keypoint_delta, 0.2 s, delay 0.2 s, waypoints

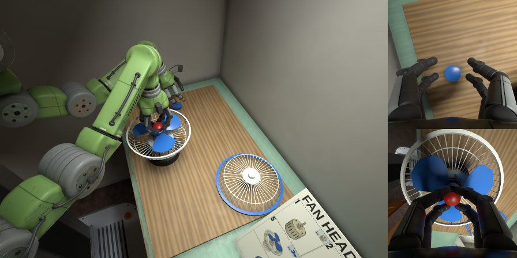R -130 545 476, 0 100 0, 83 0 55, 5, tips 19 -11 146, 18 11 146, -18 12 146, -18 -12 145. L -76 641 749, 44 90 4, 8 0 -100, 57, tips 19 37 147, 18 -37 147, -18 -37 147, -18 37 146. Base. Camera 1505, -1 76 64, 100 1 0

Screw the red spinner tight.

R499498500492500502509500498t499494500i500506500m500505500r500495500 L500500499t500499500i500500500m500500500r500500500 B500499500
